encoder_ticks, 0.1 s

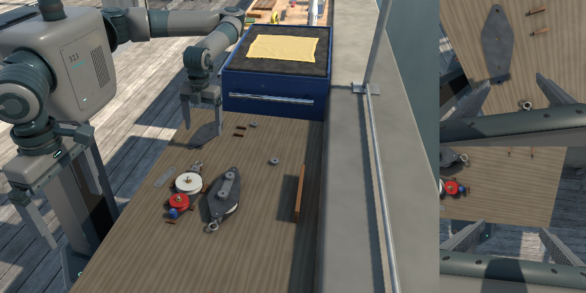R joints -2 115 7 123 -66 80 -147, 409 -470 263, 0 0 -100, 0 -100 0, 128. L joints 85 35 -92 131 -97 89 2, 438 117 81, 1 -1 -100, 100 -8 1, 108. Torso joints 715. Base. Camera 834 -784 739, -28 75 -60, 95 32 -4
2027,3361,2126,3445,1299,2961,371,128,3018,2445,1005,3542,950,3060,2068,108,715,0,0,2048

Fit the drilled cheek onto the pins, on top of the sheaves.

2028,3363,2127,3444,1301,2962,371,128,3021,2569,992,3592,947,3046,1937,108,713,0,0,2048
